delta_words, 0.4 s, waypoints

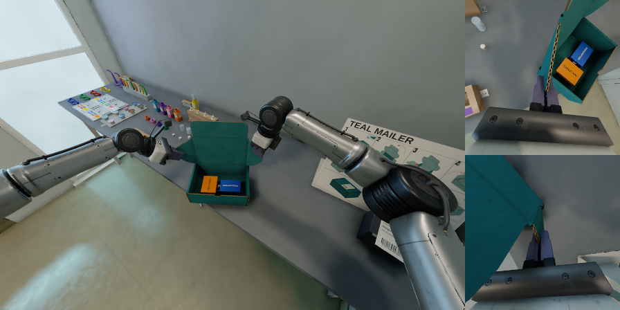R 97 410 400, -14 99 8, 58 2 81, 2. L -208 439 409, 64 70 32, 46 -2 -89, 2. Head 0 47. Camera 1355, 0 73 68, 100 0 0

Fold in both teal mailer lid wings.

R left 11 near 12 tipaway 1 cw 20 close 1 L right 14 down 1 near 20 tipaway 1 ccw 20 tipleft 1 close 2 E501500
